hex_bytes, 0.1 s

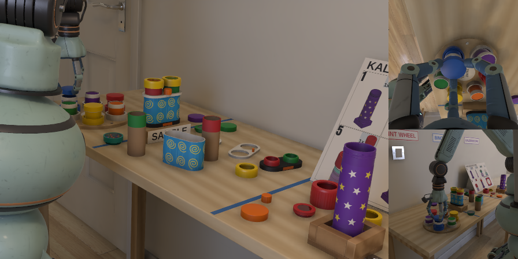R -339 371 1507, 0 100 1, 99 0 15, 44, tips 0 -30 145, 27 16 146, -25 15 146. Base. Camera 451, 2 30 95, 100 -6 0

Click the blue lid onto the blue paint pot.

7FE7FF845800800800CB0800800800800800800800800800800800800
